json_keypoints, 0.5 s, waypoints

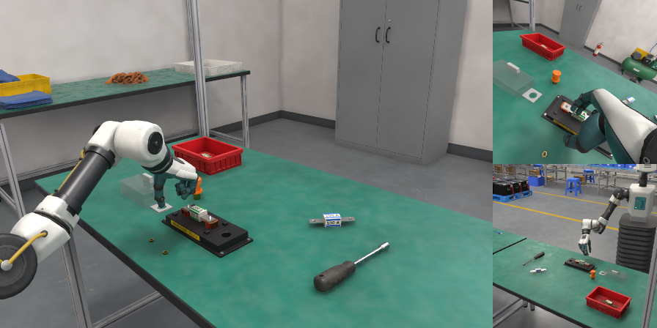R 533 -312 102, 8 28 -96, 99 -17 3, 45, tips 14 17 124, 24 77 126, 6 77 126, -10 40 66, -21 39 60. Base. Camera -122 -950 513, 78 51 -35, 53 -84 -4
{"arm": {"points": [524.1, -345.2, 217.3, 501.3, -306.0, 101.6, 565.1, -317.0, 103.4], "thumb": [14.5, 16.9, 124.4], "index": [23.7, 76.9, 125.6], "middle": [6.4, 76.5, 125.5], "ring": [-9.8, 40.5, 66.1], "little": [-21.4, 39.0, 59.5]}, "base": [0.0, 0.0, 0.000]}

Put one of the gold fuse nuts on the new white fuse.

{"arm": {"points": [485.0, -284.2, 222.7, 453.3, -282.2, 102.5, 518.3, -285.8, 103.0], "thumb": [14.5, 17.0, 124.4], "index": [23.7, 77.0, 125.7], "ring": [-9.9, 40.2, 65.4], "little": [-21.4, 39.1, 59.4]}, "base": [0.1, 0.0, 0.000]}
